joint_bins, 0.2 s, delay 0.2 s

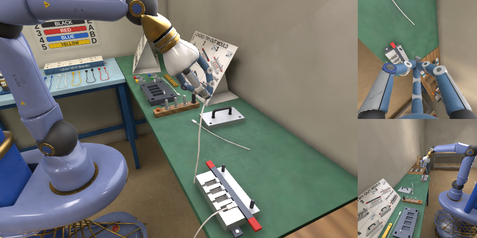R joints 14 -10 5 104 2 50 26, 506 -61 280, 57 -8 -82, 65 -57 51, 2, tips 0 -12 146, 2 4 145, -10 4 145. Torso joints 427. Base. Camera 386 -556 532, 7 83 -55, 99 -11 -4

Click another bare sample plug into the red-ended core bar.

139 139 119 118 127 138 152 5 128 128 128 128 128 128 128 128 128 128 128 128 128
